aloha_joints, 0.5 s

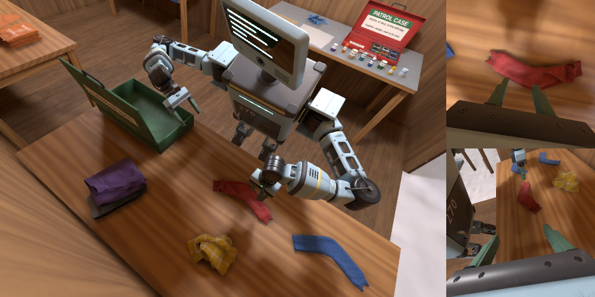R joints 104 84 -67 133 132 -62 -46, 346 -212 248, 0 77 -64, 100 -2 -3, 90. L joints 110 51 -82 126 -92 95 70, 408 208 127, 0 0 -100, -6 -100 0, 49. Torso joints 404. Base. Camera 846 219 941, -53 -26 -81, -57 81 11
[1.923, 0.898, -1.435, 2.191, -1.606, 1.650, 1.222, 0.44, 1.820, 1.474, -1.172, 2.321, 2.298, -1.074, -0.809, 0.82, 0.404, 0.000, 0.000, 0.000]

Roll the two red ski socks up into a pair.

[1.879, 1.054, -1.431, 2.173, -1.630, 1.620, 0.852, 0.48, 1.820, 1.474, -1.172, 2.321, 2.297, -1.075, -0.808, 0.82, 0.404, 0.000, 0.000, 0.000]
